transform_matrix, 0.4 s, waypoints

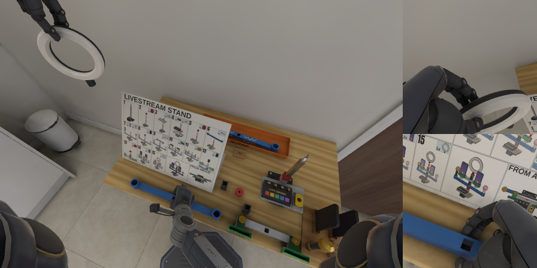R 316 115 17, 15 40 -90, 94 -33 1, 35, tips 15 21 124, 24 70 125, 7 73 124, -10 40 66, -21 39 59. L 577 363 578, 0 0 -100, -100 -1 0, 16, tips 16 -30 125, 25 -60 126, 7 -61 125, -10 -43 56, -22 -42 51. Base. Head 0 55. Camera 105 2 803, 57 0 -82, 0 -100 0
right matrix: 0.299 0.943 0.148 0.316 0.852 -0.334 0.403 0.115 0.429 0.005 -0.903 0.017; gripper: 0.035; thumb: 0.015 0.021 0.124; index: 0.024 0.070 0.125; middle: 0.007 0.073 0.124; ring: -0.010 0.040 0.066; little: -0.021 0.039 0.059
left matrix: 0.009 -1.000 0.000 0.577 -1.000 -0.009 0.001 0.363 -0.001 0.000 -1.000 0.578; gripper: 0.016; thumb: 0.016 -0.030 0.125; index: 0.025 -0.060 0.126; middle: 0.007 -0.061 0.125; ring: -0.010 -0.043 0.056; little: -0.022 -0.042 0.051
base: 0.000 0.000 0.000
head: -0.001 0.963

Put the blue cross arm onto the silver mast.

right matrix: 0.301 0.943 0.143 0.314 0.853 -0.333 0.402 0.115 0.427 0.001 -0.904 0.015; gripper: 0.025; thumb: 0.015 0.027 0.124; index: 0.024 0.062 0.125; middle: 0.006 0.068 0.125; ring: -0.010 0.040 0.065
left gripper: 0.001; thumb: 0.020 -0.059 0.114; index: 0.021 -0.043 0.119; middle: 0.005 -0.051 0.120; little: -0.021 -0.042 0.051
